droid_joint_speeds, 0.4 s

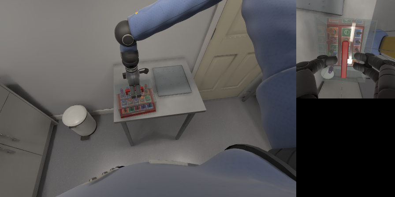R joints 99 19 -116 115 -66 -2 -1, 614 -3 1007, -1 0 -100, -100 -7 1, 42, tips 0 -33 159, 15 31 160, -15 32 161. Torso joints 872. Base. Head -8 57. Camera 127 -14 1674, 53 -7 -84, -14 -99 0

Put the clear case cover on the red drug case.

[0.24, 0.19, 0.10, 0.40, -0.10, 0.14, 0.20, 0.41, 0.000, -0.049, 0.042, 0.000, 0.046, 0.040, 0.000, 0.049, 0.041, 0.007, 0.000, 0.000, 0.000, 0.00, 0.00]
